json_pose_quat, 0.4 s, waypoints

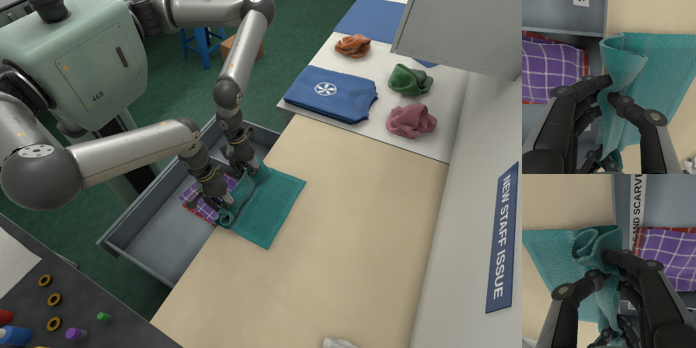R 490 -52 831, 21 3 -98, -98 1 -21, 3, tips 0 -6 142, 23 2 144, 0 14 148, -23 6 145. L 490 95 827, 19 -2 -98, 98 0 18, 4, tips 0 7 142, 23 -6 144, 0 -14 147, -23 -8 145. Base. Camera 832 -357 1592, -32 49 -81, 87 49 -4
{"right": {"position": [0.490, -0.052, 0.831], "rotation": [0.084, -0.701, 0.705, -0.063], "gripper": 0.003, "thumb": [0.000, -0.006, 0.142], "index": [0.023, 0.002, 0.144], "middle": [0.000, 0.014, 0.148], "ring": [-0.023, 0.006, 0.145]}, "left": {"position": [0.490, 0.095, 0.827], "rotation": [0.072, 0.703, 0.705, 0.060], "gripper": 0.004, "thumb": [0.000, 0.007, 0.142], "index": [0.023, -0.006, 0.144], "middle": [0.000, -0.014, 0.147], "ring": [-0.023, -0.008, 0.145]}, "base": [0.000, 0.000, 0.000]}

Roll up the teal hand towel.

{"right": {"position": [0.499, -0.053, 0.834], "rotation": [0.015, -0.704, 0.710, 0.007], "gripper": 0.000, "thumb": [0.000, 0.011, 0.133], "index": [0.023, -0.003, 0.142], "middle": [0.000, -0.004, 0.141], "ring": [-0.023, -0.003, 0.141]}, "left": {"position": [0.500, 0.097, 0.832], "rotation": [0.005, 0.706, 0.708, -0.009], "gripper": 0.000, "thumb": [0.000, -0.009, 0.133], "index": [0.023, 0.001, 0.141], "middle": [0.000, 0.001, 0.141], "ring": [-0.023, 0.001, 0.141]}}
